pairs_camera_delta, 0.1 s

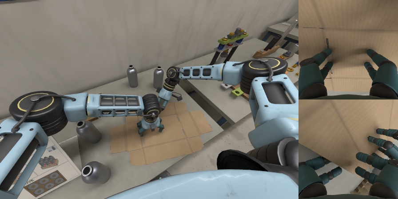R 54 54 647, -34 83 44, -28 36 -89, 31, tips 19 -25 111, 19 23 109, -19 23 109, -19 -22 109. L 5 158 583, 0 61 79, 97 -18 14, 81, tips 18 51 131, 19 -47 131, -19 -48 131, -19 50 130. Base. Camera 572, 0 -62 -79

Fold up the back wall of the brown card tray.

R: position x=+14 y=+1 z=-11 rotation rx=+2.4 ry=-1.6 rz=-7.7 grip=-4 thumb thumb_x=+0 thumb_y=+4 thumb_z=-3 index index_x=+0 index_y=+0 index_z=+0 middle middle_x=+0 middle_y=+0 middle_z=+0 ring ring_x=+0 ring_y=+0 ring_z=+0 | L: position x=-3 y=+8 z=+12 rotation rx=-0.3 ry=-1.1 rz=-0.3 grip=+3 thumb thumb_x=+1 thumb_y=+0 thumb_z=+1 index index_x=+0 index_y=-3 index_z=+0 middle middle_x=+0 middle_y=-2 middle_z=+0 ring ring_x=+0 ring_y=+1 ring_z=+1 | base forward=+0 left=+0 turn_left=+0.0
